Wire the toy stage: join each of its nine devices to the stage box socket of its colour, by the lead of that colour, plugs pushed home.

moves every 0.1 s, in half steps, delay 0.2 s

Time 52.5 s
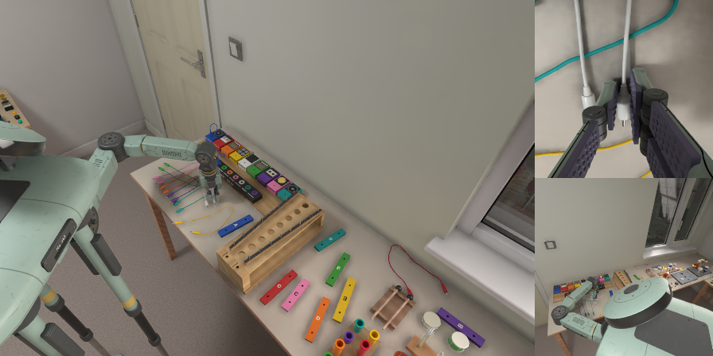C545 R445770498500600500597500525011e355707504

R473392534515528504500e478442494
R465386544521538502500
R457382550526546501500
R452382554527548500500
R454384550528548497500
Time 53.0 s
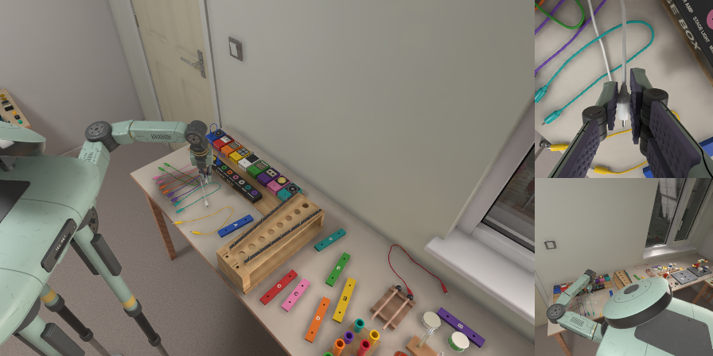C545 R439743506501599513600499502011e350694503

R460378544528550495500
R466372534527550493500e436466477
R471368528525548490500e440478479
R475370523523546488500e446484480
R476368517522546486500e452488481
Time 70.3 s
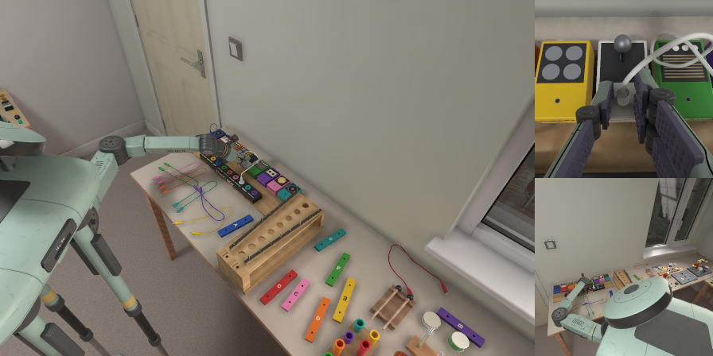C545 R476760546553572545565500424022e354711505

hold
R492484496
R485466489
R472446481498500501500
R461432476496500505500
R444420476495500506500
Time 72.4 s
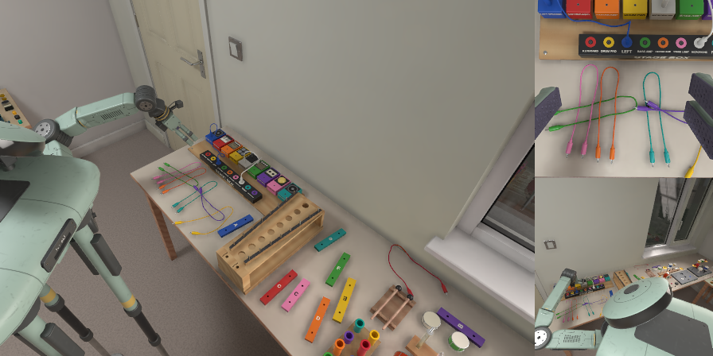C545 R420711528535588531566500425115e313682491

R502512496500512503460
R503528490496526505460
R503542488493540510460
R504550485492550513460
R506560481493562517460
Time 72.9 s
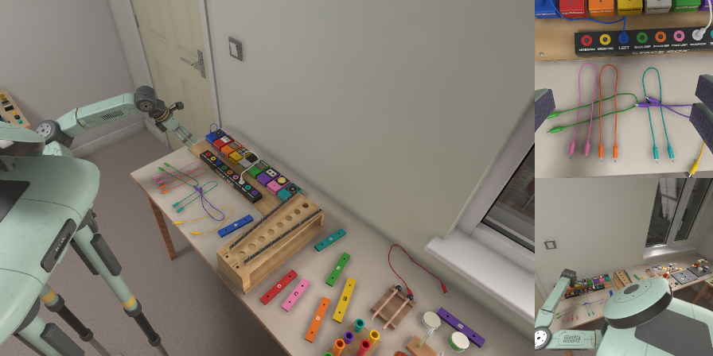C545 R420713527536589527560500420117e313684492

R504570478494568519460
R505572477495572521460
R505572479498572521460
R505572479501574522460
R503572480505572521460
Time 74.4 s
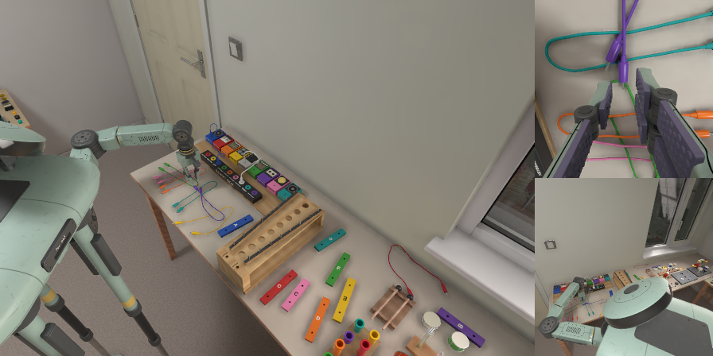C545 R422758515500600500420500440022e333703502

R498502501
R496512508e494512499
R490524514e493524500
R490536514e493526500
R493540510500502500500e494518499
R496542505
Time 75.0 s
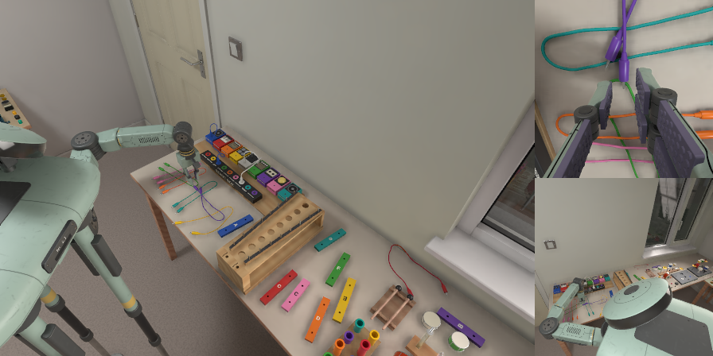C545 R422761516500600500420500440022e332705502

R498534504
R498524501
R499520498
R497510492
R494504485
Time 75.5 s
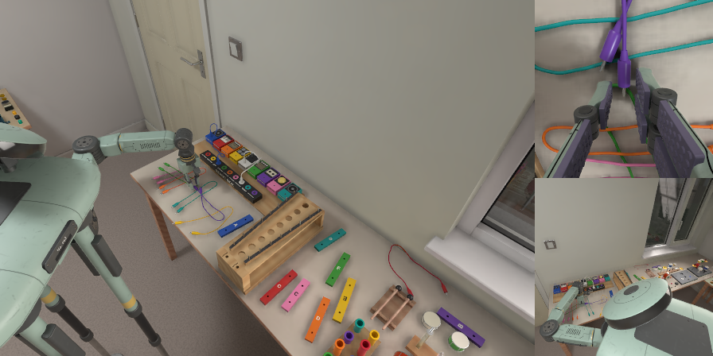C545 R420770518500600500419500441022e331710502

R493500480
R493500480
R499500478
R506500478
R512500479
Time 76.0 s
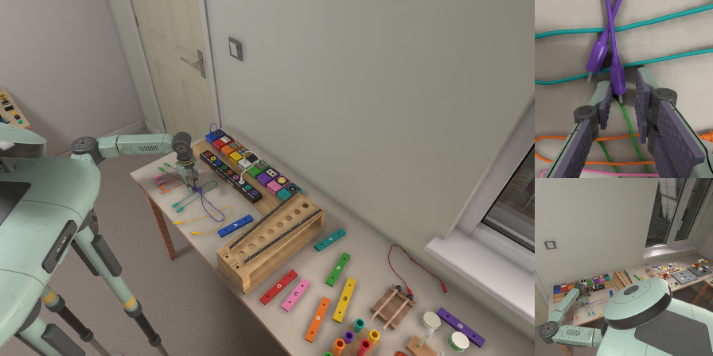C545 R419772514500600500419500441022e329710502

R513500481
hold
R504500495
hold
R500500500500500500485
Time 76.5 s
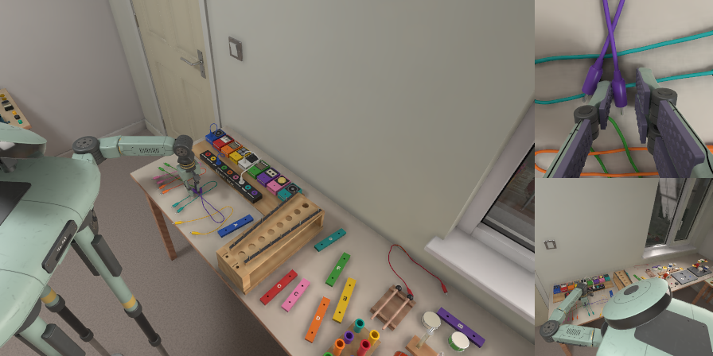C545 R421772509500600500419500441022e331710502

hold
hold
hold
hold
hold
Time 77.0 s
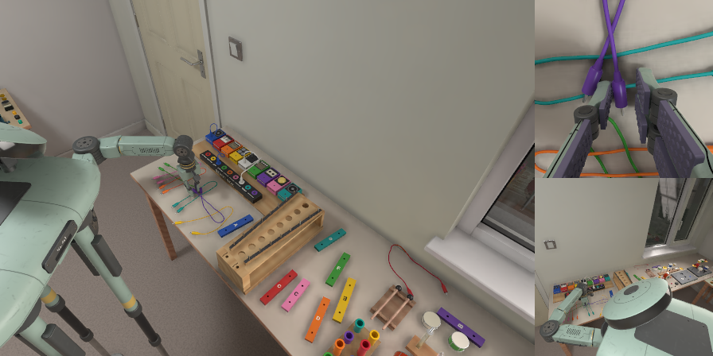C545 R421772509500600500419500441022e331710502

hold
hold
hold
hold
hold
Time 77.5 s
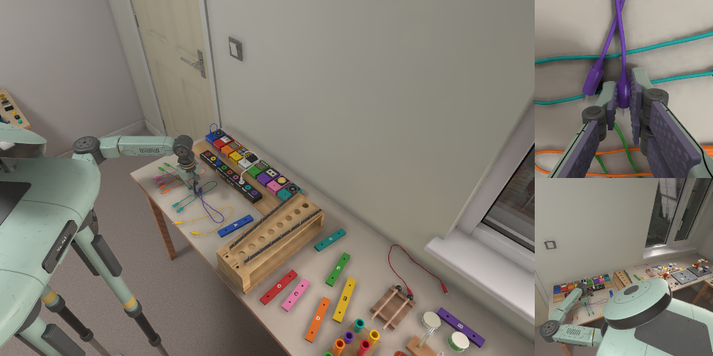C545 R421772509500600500419500441011e331710502

hold
R500500500500500500510
R500500500500500500507
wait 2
R505500494
R513500483
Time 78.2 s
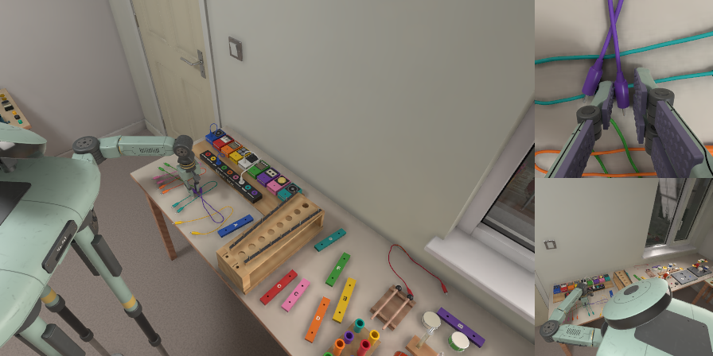C545 R421772509500600500419500441018e331710502

R515500480
hold
hold
hold
R500500500500500500488
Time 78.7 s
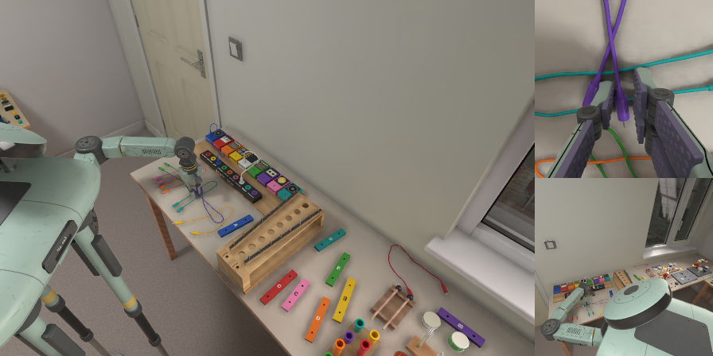C545 R424772506500600500419500441018e333710503

hold
hold
hold
hold
hold
hold
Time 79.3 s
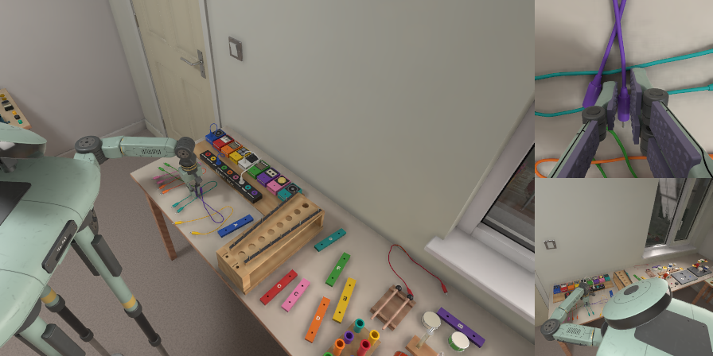C545 R424772506500600500419500441011e333710503

hold
R503480500499496498500
R508458501495490496500
R522434504490476493500
R539422506486462488500
R562416505483450480500
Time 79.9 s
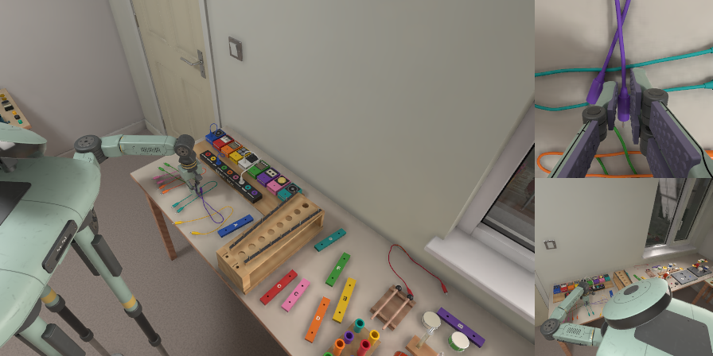C545 R424768506501600499421500439011e333708503

R582420505483440476500
R597434505483438473500
R605446506486436470500
R607462505491436467500
R610470505496436466500
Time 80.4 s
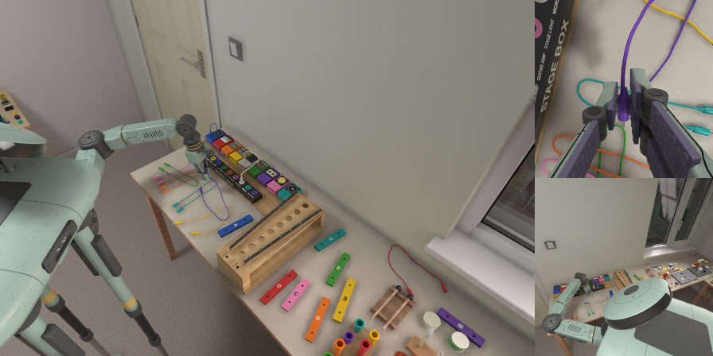C545 R442747508521597489456500410011e340704504

R607478502500436466500e534506503
R608482499503434466500
R603490495507436465500
R599498491510436466500
R590518482514438468500
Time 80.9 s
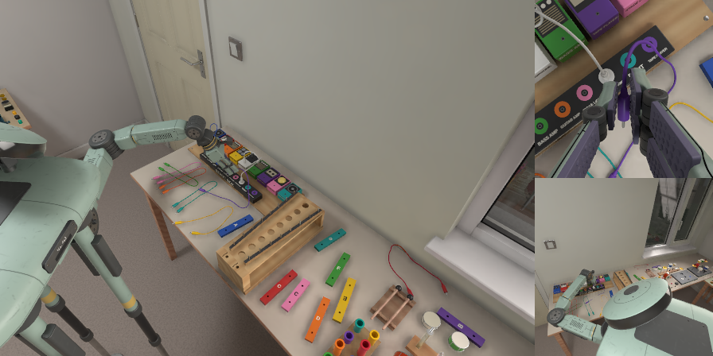C545 R469740509550587507513500401011e350704504

R579536476516440471500
R555554478514454478500
R534566483511470485500
R516562491507486493500
R505548497
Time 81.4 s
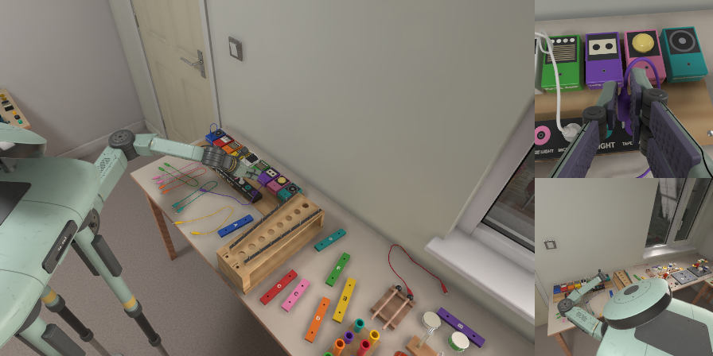C545 R491745504557570544561500421011e369705503

R500526497
hold
hold
hold
hold
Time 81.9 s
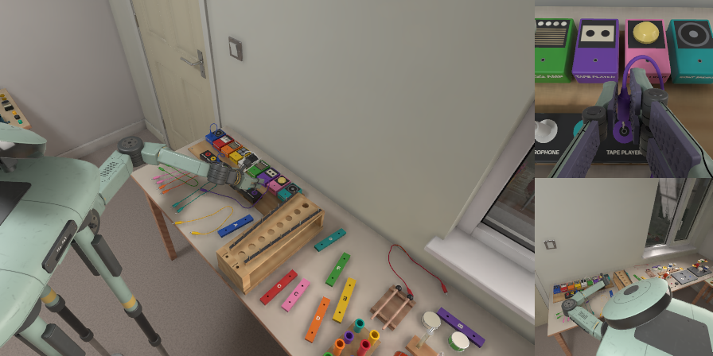C545 R493755503556567549566500425011e373711502

hold
R500510500
R499518498
R499522498
R498518497
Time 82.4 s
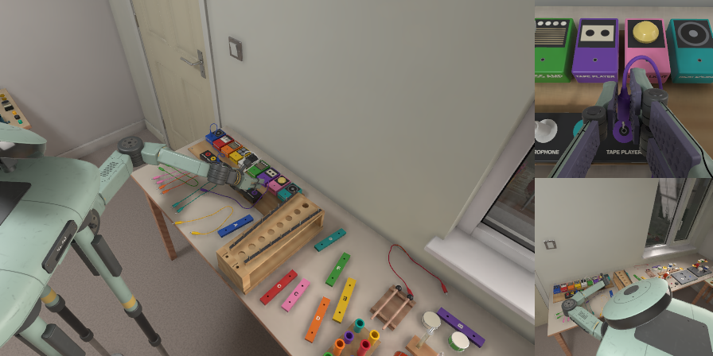C545 R493756503556567549566500425011e373711502

R496512498
R493506497
R488504494498500504500
R483500487
R478500484494500509500
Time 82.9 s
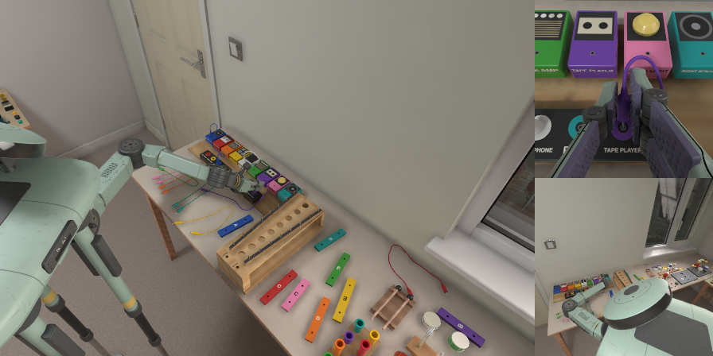C545 R493759503557566549566499425011e373713502

R477504482491500511500
R482508486491500511500
R489510491493500510500
R492514496
R496518501
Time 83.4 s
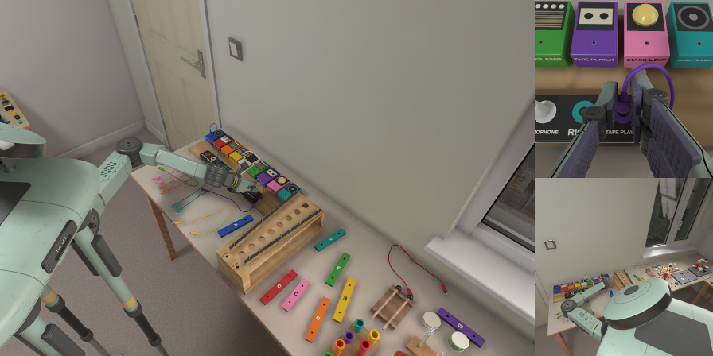C545 R489757500554569547566499425011e371711502

R497528500
R498534501500498503500
R498540501
R498544501
hold
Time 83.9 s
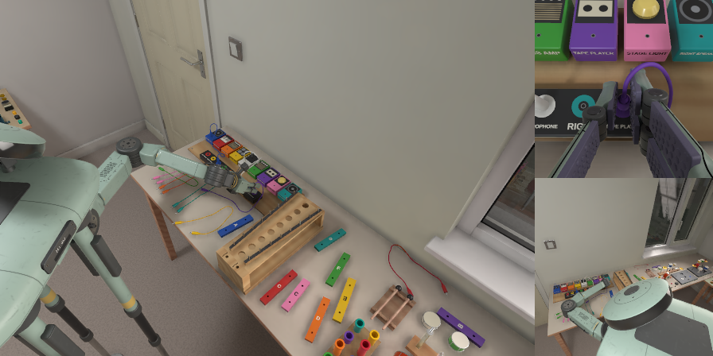C545 R489759499553570547566500425011e372712502

R498536501
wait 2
R498526501
R498514501
R498508501
R500502500496500505511
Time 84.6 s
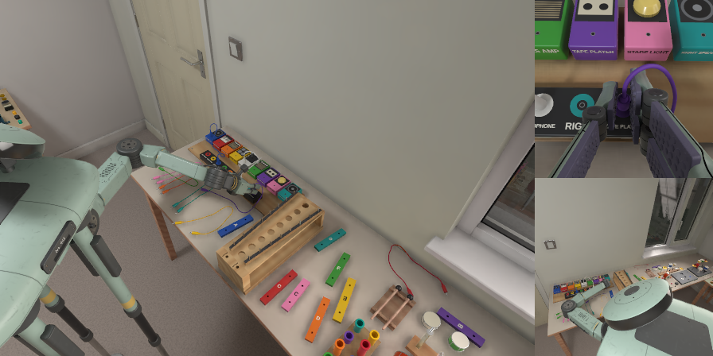C545 R489760499554570547566500425011e372713502

hold
hold
hold
hold
hold
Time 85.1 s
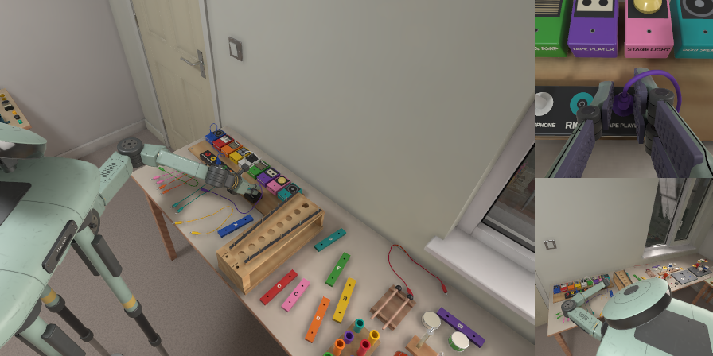C545 R489760499552572546566500425022e372712502

R491482494
R483464490500502500500
R469442488498508504500
R459432490493516510500
R444422501487532519500
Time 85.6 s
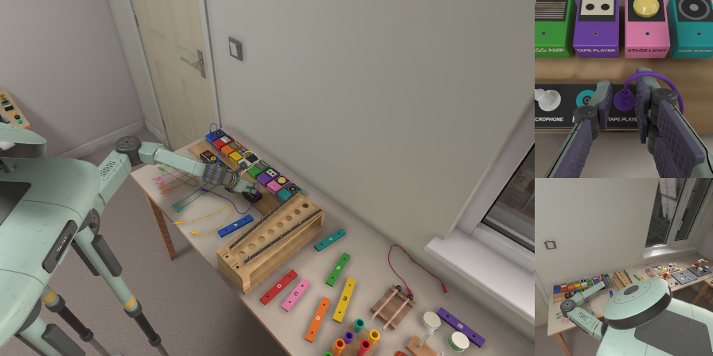C545 R486755498552572545565500424022e371710503

R428420512481546528500
R407436525482554533500
R394464531484558536500
R386496537488558541500
R386522537490558541500e457508499
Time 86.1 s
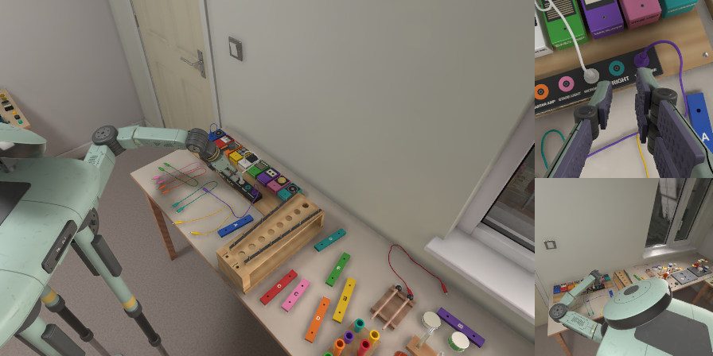C545 R468738500545587518535501406022e354699504

R394546534495556541500e473516500
R404564532499554540500
R419574528505550538500
R436572524506544533500
R456560517505530524500
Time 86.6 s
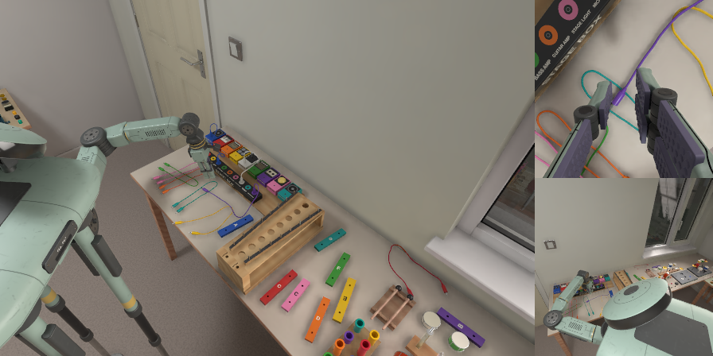C545 R441747509515599498485500401022e343700503

R468546511503520515500
R485524503
R494510502
R501500502501500502500
hold
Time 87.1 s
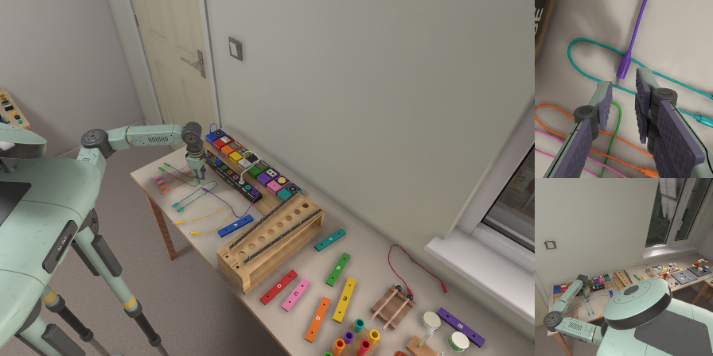C545 R432759512501600500465500406022e342703504

R500500500
R500502500
R505504497500506500500
R510508493500512500500
R513512491500516500500
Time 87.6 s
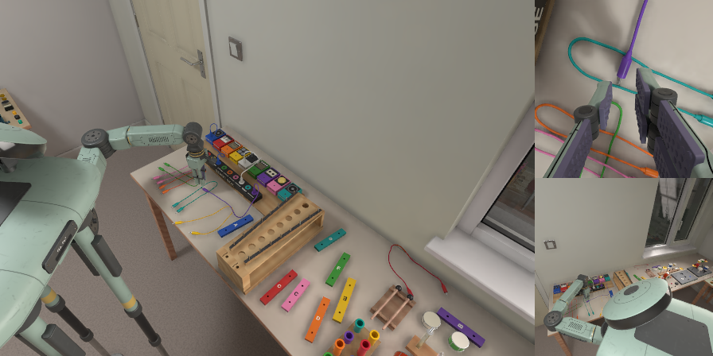C545 R432759512500600500465500406022e342703504

R514514492500520500500
R514518492500524500500
R511524492500526500500
R508524494500524500500
R505524497500520500500
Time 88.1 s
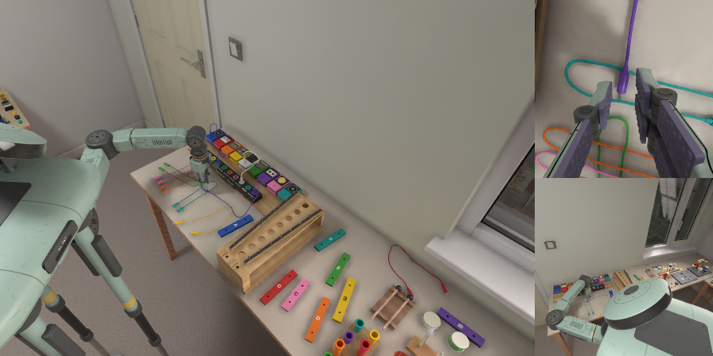C545 R436762510500600500449500414022e345704504

R503526498500514500500
R502530499499508498500
R500528500
R500522500
hold
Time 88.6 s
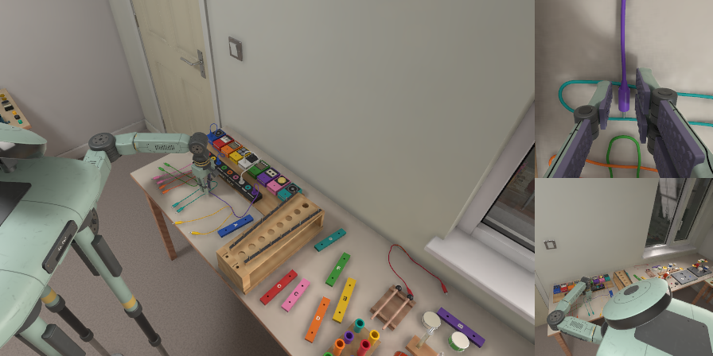C545 R437770509500600500438500422022e347708504

R500504500
hold
R500500500500500500485
hold
hold
hold
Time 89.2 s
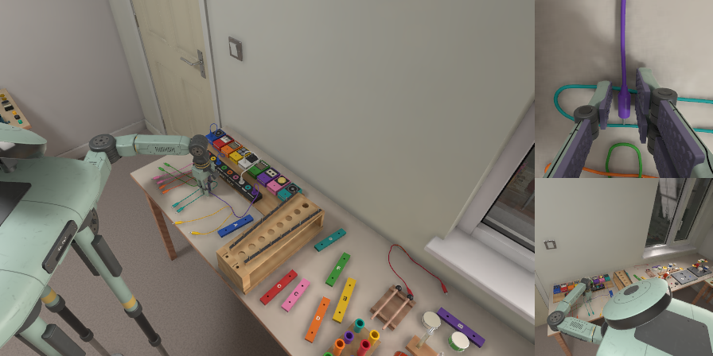C545 R437772509500600500438500422021e346709504

hold
hold
hold
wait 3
R501480502
R507458503498496497500
